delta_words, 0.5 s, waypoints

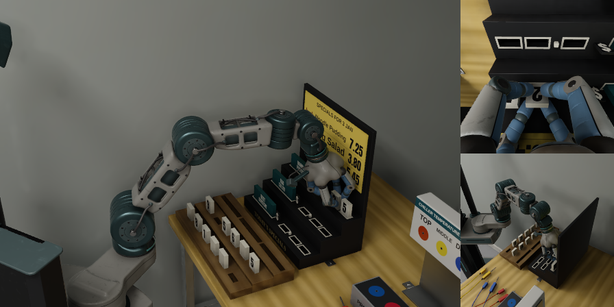R 292 954 1453, 39 91 17, 28 -30 91, 22, tips 0 -21 156, 20 0 156, 0 20 157, -20 0 157. Base. Camera 1101, 0 49 87, 100 0 0

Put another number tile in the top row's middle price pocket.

R right 0 tipaway 1 tipright 2 close 1i500500500m500500500r500500500 B500500500
